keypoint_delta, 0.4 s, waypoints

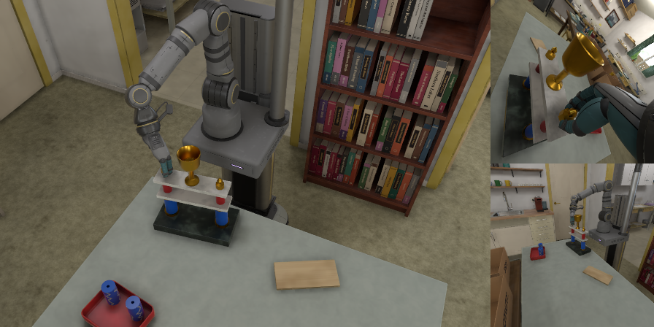R -224 933 858, 0 100 0, 45 0 -89, 17, tips 12 22 104, 18 52 105, 4 52 105. Base. Camera 1954, 0 73 69, 100 0 0

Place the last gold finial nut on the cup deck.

R500505500507500487493500515t502513497i499488496m500498499
